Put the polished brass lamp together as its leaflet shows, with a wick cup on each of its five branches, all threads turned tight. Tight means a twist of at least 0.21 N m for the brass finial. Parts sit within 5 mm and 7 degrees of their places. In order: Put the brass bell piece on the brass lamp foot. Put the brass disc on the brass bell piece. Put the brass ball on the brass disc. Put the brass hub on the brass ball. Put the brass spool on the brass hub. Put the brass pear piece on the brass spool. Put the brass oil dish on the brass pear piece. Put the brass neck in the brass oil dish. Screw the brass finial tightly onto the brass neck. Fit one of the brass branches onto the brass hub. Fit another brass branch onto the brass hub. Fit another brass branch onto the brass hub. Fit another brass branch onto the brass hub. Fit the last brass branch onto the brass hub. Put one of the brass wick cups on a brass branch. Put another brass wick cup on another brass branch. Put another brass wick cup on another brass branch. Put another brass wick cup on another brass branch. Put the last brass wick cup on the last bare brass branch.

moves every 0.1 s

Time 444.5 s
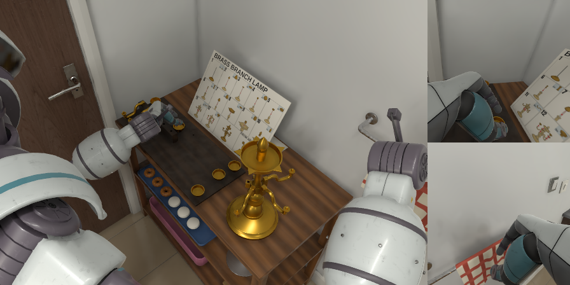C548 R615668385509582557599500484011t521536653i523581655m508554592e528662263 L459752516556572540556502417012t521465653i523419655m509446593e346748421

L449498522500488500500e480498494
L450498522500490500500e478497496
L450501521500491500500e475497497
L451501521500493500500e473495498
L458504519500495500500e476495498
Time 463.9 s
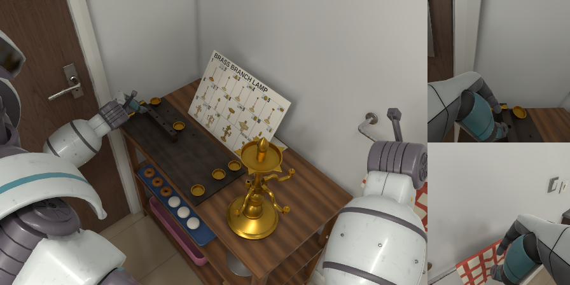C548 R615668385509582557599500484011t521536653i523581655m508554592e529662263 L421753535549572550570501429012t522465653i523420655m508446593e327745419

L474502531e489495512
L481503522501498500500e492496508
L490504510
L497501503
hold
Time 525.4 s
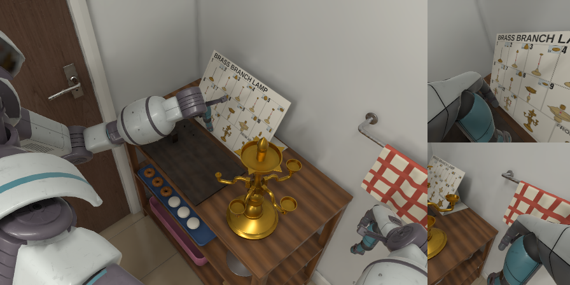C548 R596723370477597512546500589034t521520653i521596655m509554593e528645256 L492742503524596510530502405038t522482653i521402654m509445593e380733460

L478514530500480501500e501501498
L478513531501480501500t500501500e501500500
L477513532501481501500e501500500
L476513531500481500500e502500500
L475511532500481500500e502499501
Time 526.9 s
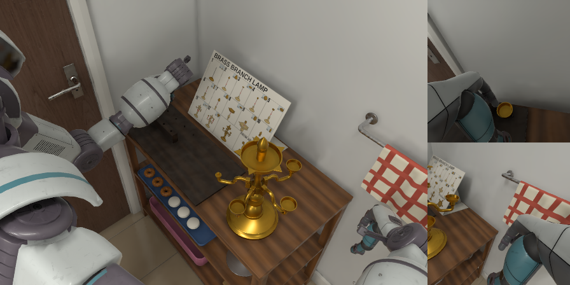C548 R596723370477597512546500589034t521520653i521596655m509554593e528645256 L440757554503597525597503477039t522483653i521401654m509445593e387733456

L477504511500493501500e499501499
L489502505500497501500
L497500501501499500500
L500500500
hold
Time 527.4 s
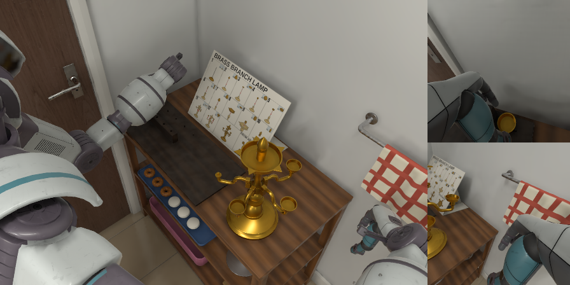C548 R596723370477597512546500589034t521520653i521596655m509554593e528646256 L434759557502597526599503484039t522483653i521401654m509445593e387734455

hold
hold
L500506501500499501500
L500513503
L500517504
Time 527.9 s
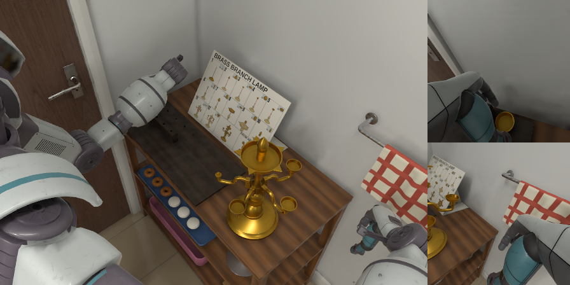C548 R596723370477597512546500589034t521520653i521596655m509554593e528646256 L434762558500597526599504485039t522483653i521401654m509445593e388734455

L500517504
L500514503t500499500i500501500
L500511502
L500506501
hold
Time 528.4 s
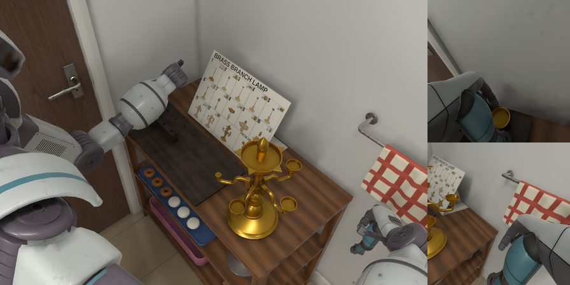C548 R596723370477597512546500589034t521520653i521596655m509554593e528646256 L434768559500597526599504485038t522482653i521402654m509445593e388734455

hold
Lt500499500i500502500
Lt499495500i500505500
hold
Lt500496500i501505500
Lt500496500i500505500
Li500504500
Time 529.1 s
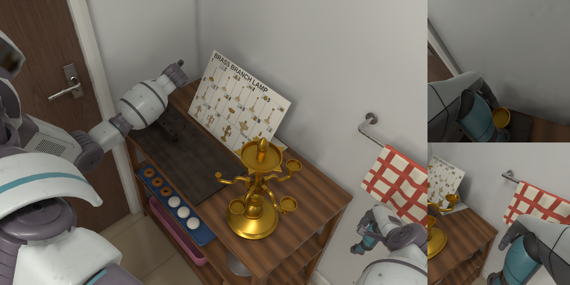C548 R596723370477597512546500589034t521520653i521596655m509554593e528646256 L434768559500597526599504485029t521476653i522409654m509445593e388734454

Lt500496500i500504500
Lt500496500i500499500
Lt500497500i500503500
Lt501493499i501508499m500500497
Lt501488497i502514497m500501496
Lt501487497i502514497m500501496
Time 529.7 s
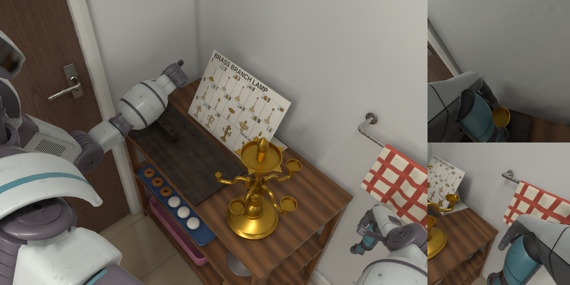C548 R596723370477597512546500589034t521520653i521596655m509554593e528646256 L434768559500597526599504485024t521473653i522412654m509446589e388734454

L500499500t501485497i502515497m500500496
L500493500m500500496
L501487499m500500496
L506485493500503500500m500500496
L512487484500507500500
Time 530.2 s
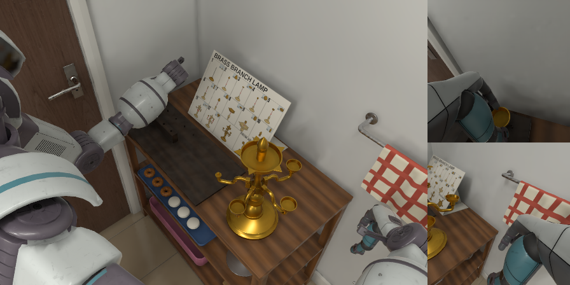C548 R596723370477597512546500589034t521520653i521596655m509554593e528646256 L436763557501597526598504481024t521473653i522412654m509446583e388734454

L520487473500512500500m500500496e491508489
L526486465500516500500
L527486461501518500500
L526488460500518500500m500498498
L525488461500519500500e488509486
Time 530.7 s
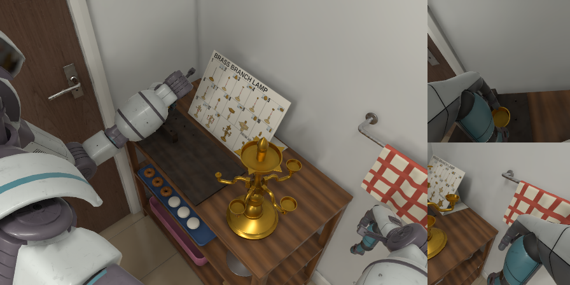C548 R596724370477597512546500589034t521520653i521596655m509554593e528646256 L450756538509596525588504453024t521473653i522412654m509445579e383739446

L524487462500519500500e486507489
L522488462500519500500e486506490
L521486463500519499500e488505491
L519487463499519499500e488505492
L518486464499519499500e489505493
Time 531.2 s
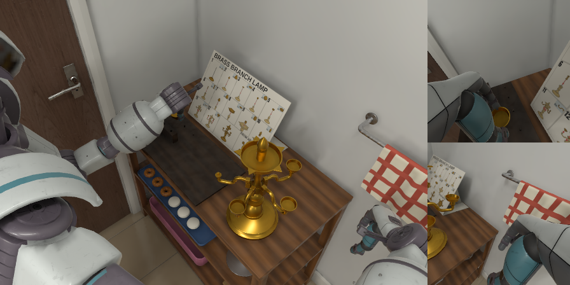C548 R596724370477597512546500589034t521520653i521596655m509554593e528646256 L462749518517596521566504425025t521473653i522412654m509444578e376742441

L518486464500519500500e489504495
L517486464500519500500e490503496
L516486464500519499500e490502497
L516486464499519499500e491501498
L516486464499519499500e493501499
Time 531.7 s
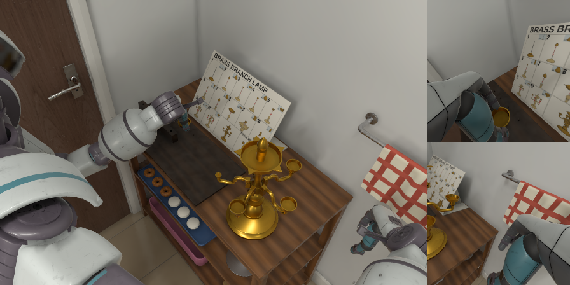C548 R596723370477597512546500589034t521520653i521596655m509554593e528646256 L471741498523596514537505407025t521473653i522412654m509444578e371744439

L516485464500519499500e495500500
L515485464500519500500e496500500
L515484463499519500500e498500501
L515484462499519499500e499500501
L514485462499519499500e501500502
